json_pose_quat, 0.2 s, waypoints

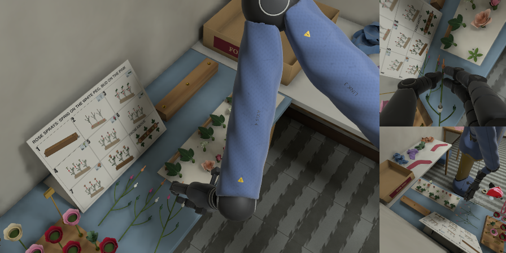R 550 -629 105, 34 -62 -71, -66 38 -65, 0, tips 0 -11 176, 15 11 178, -15 11 178. Base. Camera 730 -60 1183, -21 -58 -78, -94 35 0
{"arm": {"position": [0.550, -0.629, 0.105], "rotation": [0.021, -0.405, 0.830, -0.383], "gripper": 0.000, "thumb": [0.000, -0.011, 0.176], "index": [0.015, 0.011, 0.178], "middle": [-0.015, 0.011, 0.178]}, "base": [0.000, 0.000, 0.000]}

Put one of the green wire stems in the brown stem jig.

{"arm": {"position": [0.534, -0.651, 0.116], "rotation": [0.022, -0.405, 0.830, -0.383], "thumb": [0.000, -0.005, 0.174], "index": [0.015, 0.006, 0.176], "middle": [-0.015, 0.004, 0.176]}, "base": [0.000, 0.000, 0.001]}
